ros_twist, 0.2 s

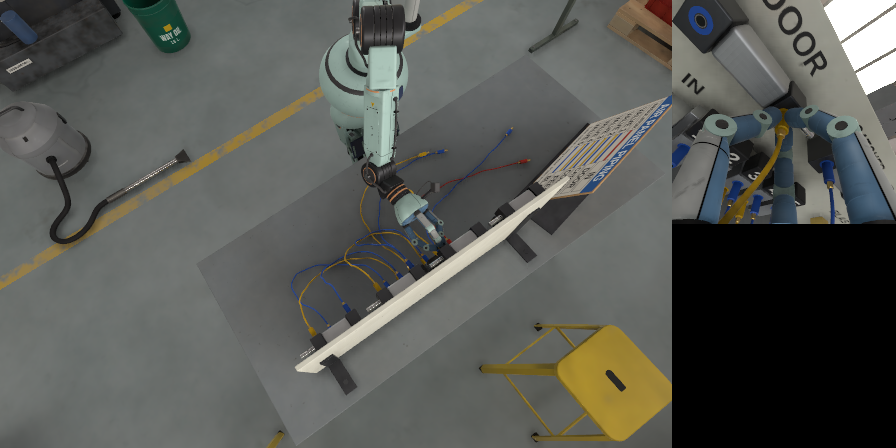R 664 -270 1092, 99 3 -11, 7 -92 39, 6, tips 0 -11 145, 8 5 144, -11 6 145. Base. Camera 835 -601 2083, -35 14 -93, 55 83 -8

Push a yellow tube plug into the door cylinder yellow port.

twist: {linear: {x: -0.032, y: -0.002, z: 0.000}, angular: {x: 0.00, y: 0.00, z: 0.00}}
gripper: {position: 0.020}
thumb: {thumb_x: 0.000, thumb_y: 0.000, thumb_z: 0.000}
index: {index_x: 0.000, index_y: 0.000, index_z: 0.000}
middle: {middle_x: 0.000, middle_y: 0.000, middle_z: 0.000}
cmd_vel: {linear: {x: 0.000, y: 0.000}, angular: {z: 0.00}}
